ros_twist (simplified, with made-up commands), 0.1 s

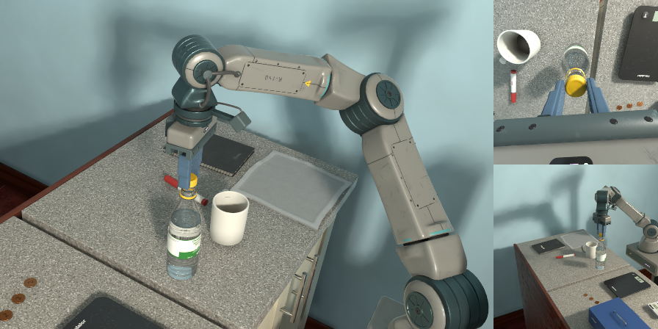R 546 103 239, -1 0 -100, -15 99 0, 31. Camera 128 805 824, 33 -76 -56, -87 -48 13

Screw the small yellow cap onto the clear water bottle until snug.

twist: {linear: {x: -0.001, y: 0.003, z: -0.020}, angular: {x: 0.00, y: 0.00, z: 0.00}}
gripper: {position: 0.021}
